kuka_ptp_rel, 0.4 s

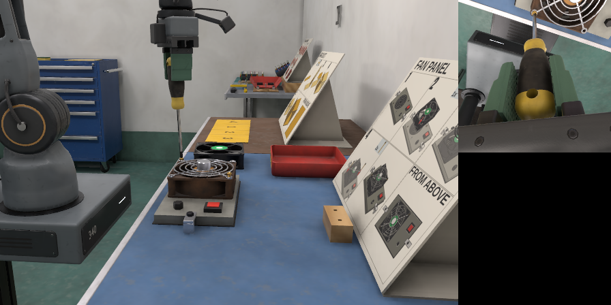R joints -11 -18 119 0 78 -19, 333 54 231, 0 0 -100, 51 -86 0, 31. Torso joints 398. Base. Camera 503 -768 288, -8 97 -25, 100 9 1

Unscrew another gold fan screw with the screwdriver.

PTP_REL {A1 -0.37, A2 1.27, A3 -1.44, A4 -0.30, A5 1.20, A6 0.43}
GRIP(21.7)
